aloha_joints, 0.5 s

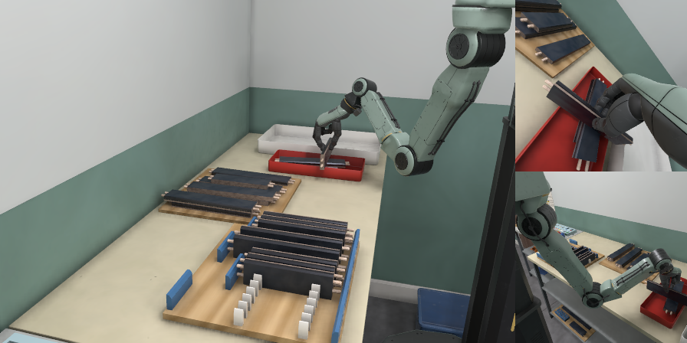R joints 55 19 110 22 -97 -43, 465 -399 927, -2 -14 -99, 100 -10 0, 11, tips 20 41 148, 31 71 150, 9 71 150, -13 49 73. Torso joints 631. Base. Camera 416 1432 1443, 16 -93 -33, -98 -18 2
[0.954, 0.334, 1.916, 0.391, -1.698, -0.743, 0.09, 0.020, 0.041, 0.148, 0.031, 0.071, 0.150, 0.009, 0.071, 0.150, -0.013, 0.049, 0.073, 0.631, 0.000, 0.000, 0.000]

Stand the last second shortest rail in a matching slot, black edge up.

[0.877, 0.266, 2.070, 0.389, -1.770, -0.703, 0.00, 0.021, 0.055, 0.143, 0.030, 0.062, 0.147, 0.008, 0.064, 0.147, -0.013, 0.051, 0.068, 0.631, 0.000, 0.000, 0.000]
